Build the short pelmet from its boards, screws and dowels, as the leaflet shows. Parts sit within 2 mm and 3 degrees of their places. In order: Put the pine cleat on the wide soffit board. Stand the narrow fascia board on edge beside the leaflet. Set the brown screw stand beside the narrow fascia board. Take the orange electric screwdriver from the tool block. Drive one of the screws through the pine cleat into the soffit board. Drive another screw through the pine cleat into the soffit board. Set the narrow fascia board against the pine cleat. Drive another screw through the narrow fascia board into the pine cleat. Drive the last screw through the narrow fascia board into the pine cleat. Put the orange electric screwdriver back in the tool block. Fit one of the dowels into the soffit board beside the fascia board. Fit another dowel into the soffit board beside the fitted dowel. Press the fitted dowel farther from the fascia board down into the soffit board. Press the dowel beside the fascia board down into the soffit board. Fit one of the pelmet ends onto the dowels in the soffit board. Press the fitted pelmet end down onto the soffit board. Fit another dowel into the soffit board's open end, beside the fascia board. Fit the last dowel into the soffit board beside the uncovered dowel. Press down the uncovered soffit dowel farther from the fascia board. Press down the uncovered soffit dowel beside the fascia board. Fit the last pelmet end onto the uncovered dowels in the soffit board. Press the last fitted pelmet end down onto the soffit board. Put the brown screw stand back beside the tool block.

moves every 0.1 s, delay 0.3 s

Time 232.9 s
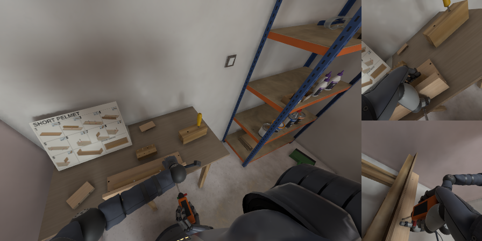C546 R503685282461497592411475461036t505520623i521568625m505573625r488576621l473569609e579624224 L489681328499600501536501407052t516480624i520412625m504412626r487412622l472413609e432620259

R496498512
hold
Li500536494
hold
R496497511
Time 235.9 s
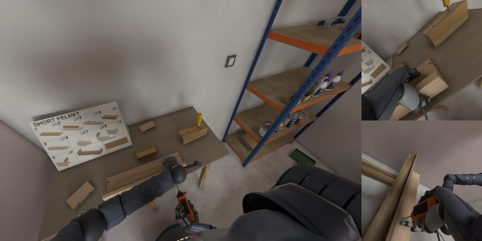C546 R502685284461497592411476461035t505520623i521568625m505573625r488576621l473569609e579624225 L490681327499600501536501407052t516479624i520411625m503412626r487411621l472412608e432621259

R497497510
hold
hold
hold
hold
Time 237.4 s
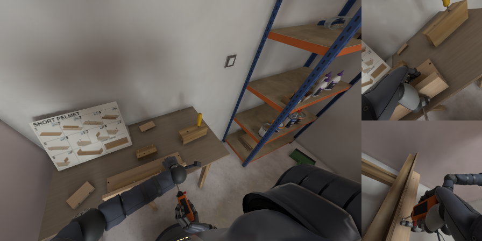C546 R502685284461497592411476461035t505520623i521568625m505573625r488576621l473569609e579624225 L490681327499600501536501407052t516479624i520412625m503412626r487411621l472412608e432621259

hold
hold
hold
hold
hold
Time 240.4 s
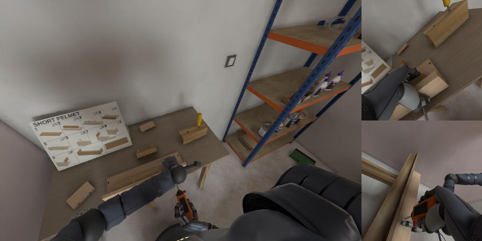C546 R501685286461497592411476461035t504520623i521568625m505573625r488576621l473569609e579624226 L489681327499600501536501407052t517478624i520411625m503411626r487411621l472412608e432621258

hold
R496497513
hold
R496496513
hold
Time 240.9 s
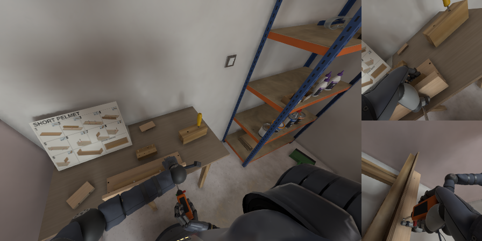C546 R501685286461497592411476461035t504520623i521568625m505573625r488576621l473569609e579625226 L489681327499600501536501407052t516478624i520411625m503411626r487411621l472412608e432621258

R496497513
hold
hold
R495496513
hold
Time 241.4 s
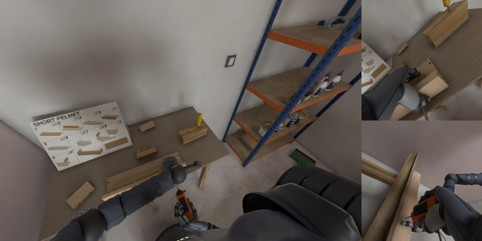C546 R501685286461497592411476461035t504520623i521568625m505573625r488576621l473569609e579625226 L489681327499600501536501407052t516478624i520411625m503411626r487411621l472412608e432621258

Lr500508500
R496497514
hold
hold
hold
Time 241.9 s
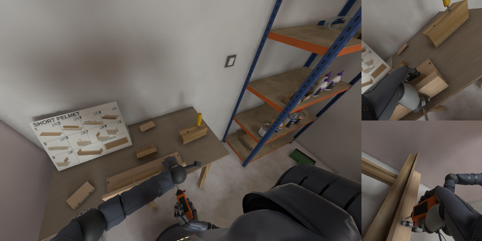C546 R501685286461497592411476461035t504520623i521568625m505573625r488576621l473569609e579625226 L489681327499600501536501407052t516478624i520411625m503411626r487411621l472412608e432621258

hold
hold
R496496513
hold
hold
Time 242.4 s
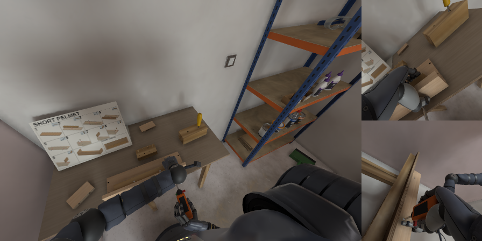C546 R501685286461497592411476461035t504520623i521568625m505573625r488576621l473569609e579625226 L489681327499600501536501407052t517478624i520411625m503411626r487411621l472412608e432621258

R496497513
hold
R496496514
hold
hold
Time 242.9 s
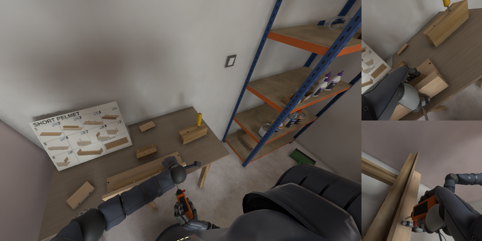C546 R501685286461497592411476461035t504520623i521568625m505573625r488576621l473569609e579625226 L489681327499600501536501407052t517478624i520411625m503411626r487411621l472412608e432621258

hold
hold
hold
hold
R495497514
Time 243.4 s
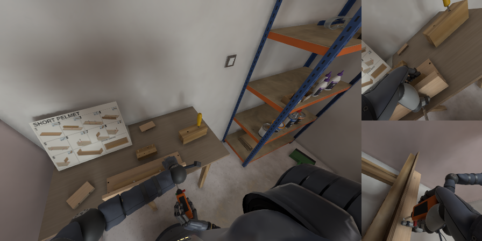C546 R501685287461497592411476461035t504520623i521568625m505573625r488576621l473569609e579625226 L489681327499600501536501407052t517478624i520410625m503411626r487411622l472412608e432621258

hold
Lr501507500
hold
hold
hold
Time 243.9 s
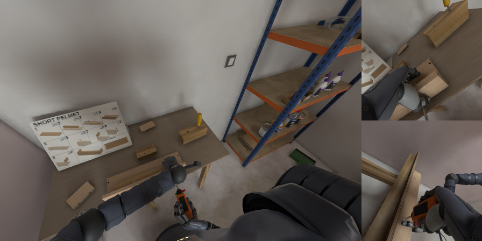C546 R500685287461497592411476461035t504520623i521568625m505573625r488576621l473569609e578625227 L489681327499600501536501407052t517478624i520410625m503410626r487410622l472412608e432621259

R496496514
hold
hold
hold
hold
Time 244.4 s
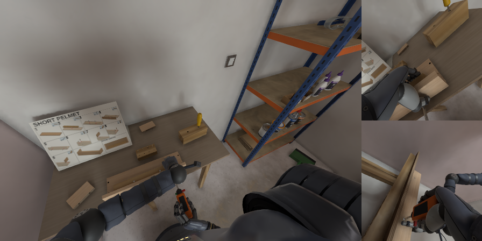C546 R500685287461497592411476461035t504520623i521568625m505573625r488576621l473569609e578625227 L489681327499600501536501407052t517477624i520410625m503410626r487410622l472412608e432621258

hold
hold
R496496514
hold
hold
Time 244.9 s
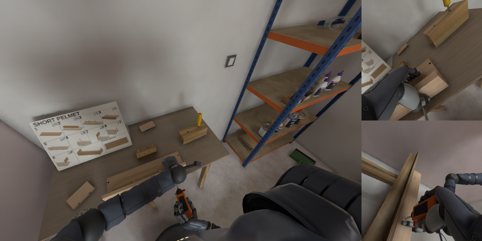C546 R500685287461497592411476461035t504520623i521568625m505573625r488576621l473569609e579625227 L489681327499600501536501407052t517477624i520410625m503410626r487410622l472412608e432621258

R495497514
hold
hold
R496496514
hold
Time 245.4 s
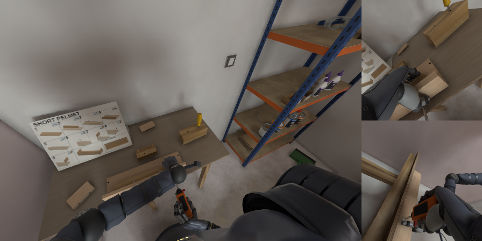C546 R500685287461497592411476461035t504520623i521568625m505573625r488576621l473569609e578625227 L489681327499600501536501407052t517477624i520410625m503410626r487410622l472412608e432621259

hold
hold
hold
hold
hold
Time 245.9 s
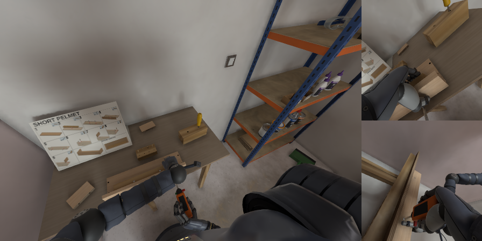C546 R500685287461497592411476461035t504520623i521568625m505573625r488576621l473569609e578625227 L489681327499600501536501407052t517477624i520410625m503410626r487410622l472412608e432621259

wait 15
R496496514
hold
R495496515
hold
hold
hold
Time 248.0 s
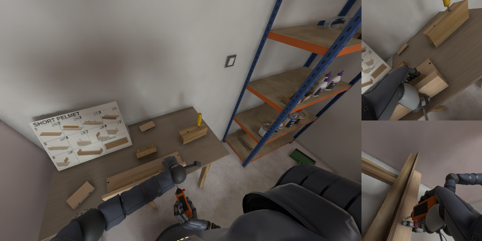C546 R500685287461497592411477461035t503520623i521568625m505573625r488576621l473569609e578625227 L489681328499600501536501407052t517477624i520410625m503410626r487410622l472411608e432621259

R495496515
R495496516
hold
hold
Rt514534490r500496500
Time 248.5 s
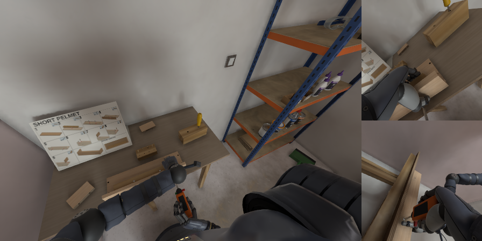C546 R500685288461497592411477461035t503520623i521568625m505573625r488576621l473569609e578625227 L489681328499600501536501407052t517477624i520410625m503410626r487410622l472411608e432621259

hold
L509501489
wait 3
Rt516537489r500495499
hold
hold
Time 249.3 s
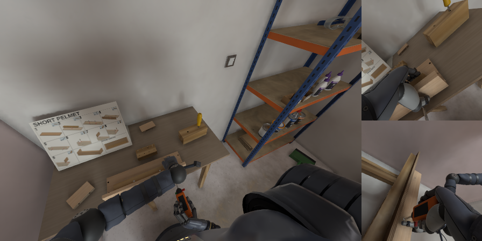C546 R500685288461497592411477461035t500519622i521566624m505573625r488576622l473569609e578625227 L489681328499600501536501407052t517477624i520410625m503410626r487410622l472411608e432621258

hold
Rt518536490
Rt518535491i499490497
hold
Rt518533492r500496500
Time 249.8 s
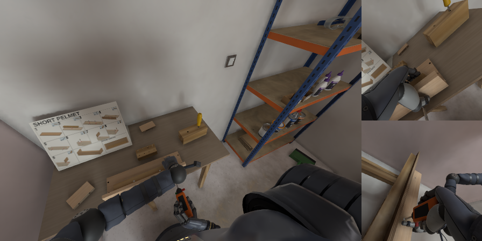C546 R500685288461497592411477461034t498519622i521565624m506572625r487576622l473569609e578625227 L489681328499600501536501407052t517477624i520410625m503410626r487410622l472411608e432621258

hold
Ri499491498m499491498
hold
Rt518532493
hold
Rt518531493i499492497
Rt518530494
hold
Rt518531493i499492498 L509501490
R497496511t518533493 L507501494
R499496507 L505500499t504458481
R500496503t517534491i499490497r501495499 L503500503
R501497498 L501499506m501523496
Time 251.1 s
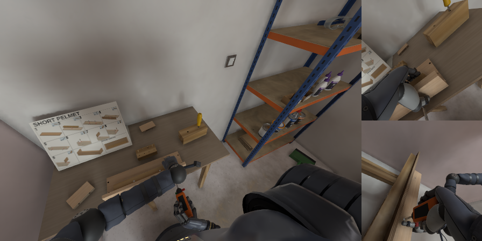C546 R500685288461497592411477461034t499519622i522565624m506572625r487576622l473569609e578625227 L489681328499600501536501407052t517477624i520410625m503410626r487410622l472411608e432620259

R503499492t514533491 L501499504t504454479i500534494m501521496r500506500l501504501
R505500487t509534490i499485495m499489497 Lt504453480i500532494m501519497r500505500
R507499483t506535489i498482494m499488496 Lr500505500
R507499483t505536488i498481494r501496499 Lt504453479l500502500
R504499489t505536488 Lt504452479m501518496l500501500
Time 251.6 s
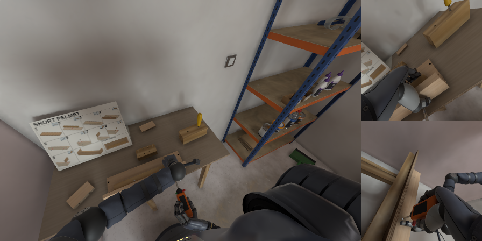C546 R501685286461497592411475462036t508520623i522569625m505573626r487574622l473569609e579624225 L489681330500600500536500407052t517481624i520414625m503414626r487414622l472415609e433620260

Rt505536488
Ll500502500
Rt505535488
hold
Rt504535489i499482495m500488496 Lt503452479l500503501
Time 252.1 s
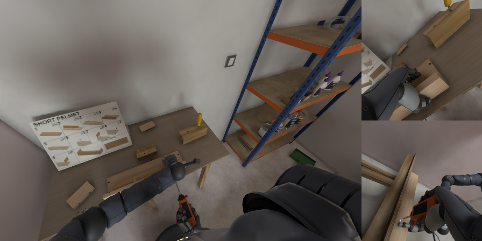C546 R503684280461497592411474462036t506520623i521569625m505573626r487575622l473569609e580623223 L489681330500600500536500407052t517481624i520414625m503414626r487414622l472415609e433620260

hold
Rt503534489
Rt502533490i500484495 Ll501502500
Rt502532490 Lt503453479l501501500
Lr501505500
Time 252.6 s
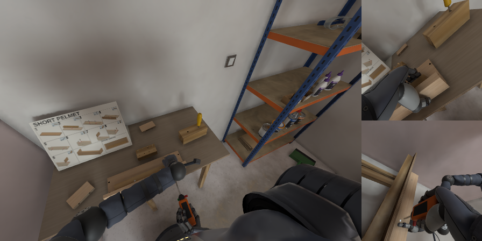C546 R503684280461497592411474462035t504520623i521568625m505573625r487575622l473569609e580623223 L489681330500600500536500407052t517481624i520414625m503414626r487414622l472416609e433620260

Rt501531491i499486496m500489497r501496499 Lt503452479l500502500
hold
hold
Rt500530491 Ll500503501
hold
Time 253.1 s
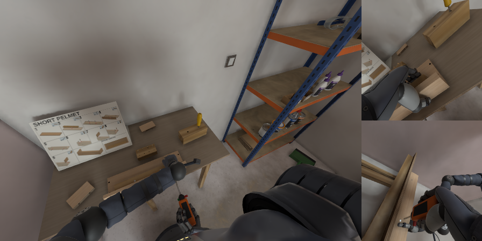C546 R503684280461497592411474462035t503520623i522568625m505573626r487575622l473569609e580623223 L489681330500600500536500407052t517481624i520414625m503414626r488415622l472415609e433620260

Rt500531491
Rt501532490i499485495 Lt503453479l500501500
hold
Lt502452479
hold
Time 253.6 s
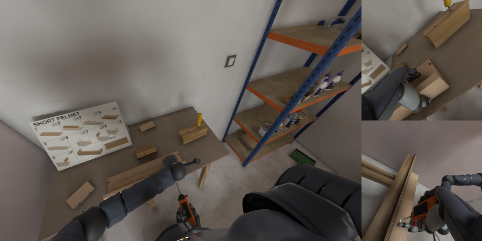C546 R503684280461497592411474462035t502520623i522568625m505573626r487576622l473569609e580623223 L489681330500600500536500407052t517481624i520414625m503415626r488415622l472416609e433620260

Ll500502500
Ri498485495
Lt500474493i500516499m500509499r500503500l500501500
Rt501533490 Lt501500500i500500501m500501500r500501500l500499500
Lt500501500i500498500m500499500r500498500l500498500
Lt500502500i500497500m500497500r500497500l501499500
L500500500t500502500i500497500m500496500r500495500l500496500
Lt499509500i500493500m500492500r500492500l500496500
Lt499518500i500489500m501489500r500489500l500493498
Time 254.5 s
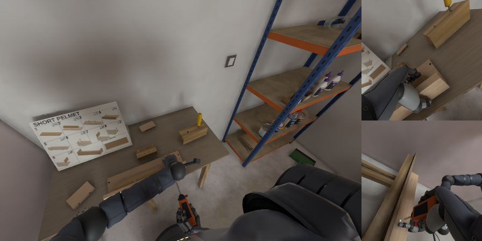C546 R503684280461497592411474462035t501520623i521568625m505573626r487576621l473569609e580623223 L489681330500600500536500407057t517485624i520412626m503413626r487413622l472414609e433620260

Lt498514500i501493500m501494500r500493500l501497499
Lt499507499i501499499m501500499r500499500l500497499
Lt499500500i500505500m500505500r500504500l500500501
Li500505500m500504500r500505500l500499500
hold
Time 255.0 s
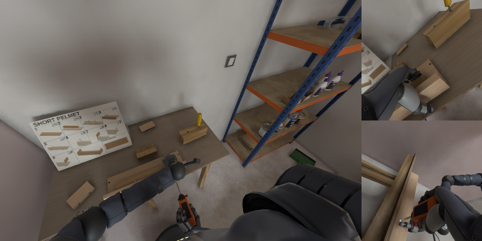C546 R503684280461497592411474462035t501520623i521568625m505573626r487576621l473569609e580623223 L489681330500600500536500407082t516500624i521402626m504403626r487402622l473407608e433620260

Li500502500
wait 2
L500489500
L500477500e493494506
L499466500e491492508
R501498499t502532490m500488496r501496500 L497461499e490492507
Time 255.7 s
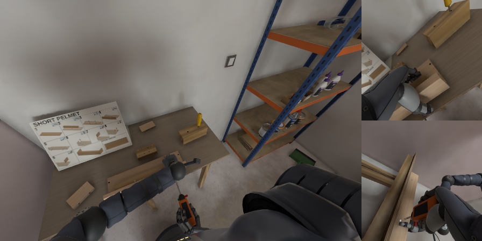C546 R503684280461497592411474462035t501520623i521568625m505573626r487576621l473569609e580623223 L489681330500600499536499407077t515499625i521408626m504407626r487407622l473406607e433620260

R503491493500498500500 L485465493500497500500e483495501
R505482488501497500500 L470472487500493500500e474497493
R503469492502496501500 L459480482500491500500e468499487
R498460502503496502500 L454486480500491500500e466500482
R493466522502495503500 L453489480500490500500e467499480
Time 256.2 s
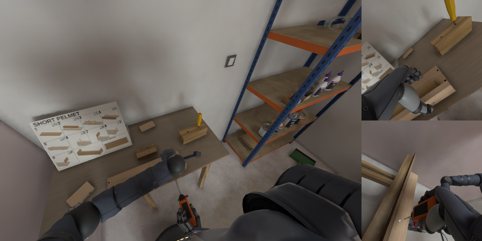C546 R504682278459497591412474460035t501520623i521567625m506573625r487576622l473569609e583620221 L485662328500600500539500408077t515499625i521408626m504407626r487407622l473406607e423616261

R489477540501495503500 L453489481499490501500
R488487550500494503500 L453489482499490501500
R488493552499493503500 L453489482500490500500
R488495551498493504500 L455489481500491500500e470492476
R488493549496495504500 L458489481499491500500e472490479
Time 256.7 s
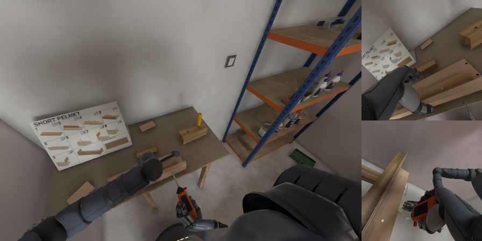C546 R501666289452492587417472452035t501520622i521567625m506573625r487576622l473569609e591619230 L459654318500600500556500417077t515499625i521408626m504407626r487407622l473406607e405616250

R492489545491499503500 L466491485499493500500
R497487539487504503500 L476494490500495501500
R502486530485508502500 L488497495
R504485523484510502500
R504485520484510502500
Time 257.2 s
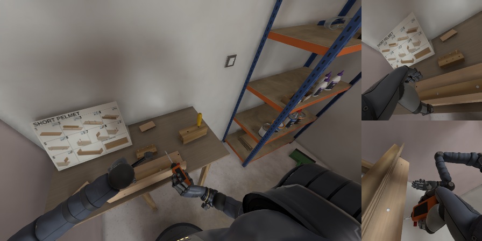C546 R496662316446498584423461449035t501520623i521567625m506573625r487576622l473569609e591624248 L438649308500600500568500427077t515499625i521408626m504407626r487407622l473406607e392612238

R503484521485510502500
R503485521484511501500
R503485521484511501500
R503484522485510502500
R503484522485510502500t502533490
